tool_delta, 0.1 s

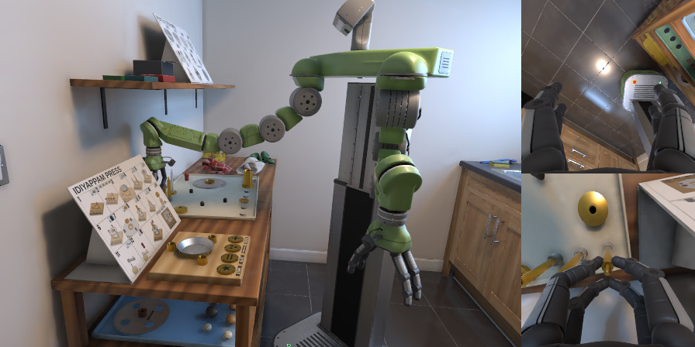R -417 428 1261, 0 100 0, -20 0 -98, 10, tips 19 -13 146, 18 13 146, -18 6 146, -18 -4 146. L 297 425 654, 0 100 0, -58 0 81, 126, tips 18 74 147, 18 -74 147, -18 -74 147, -18 74 147. Base. Camera 1378, 1 26 97, 100 -4 0

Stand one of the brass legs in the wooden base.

R500500499500500500490t500516493i500476488m500479488r500521488 L500500500500500500500 B500500500
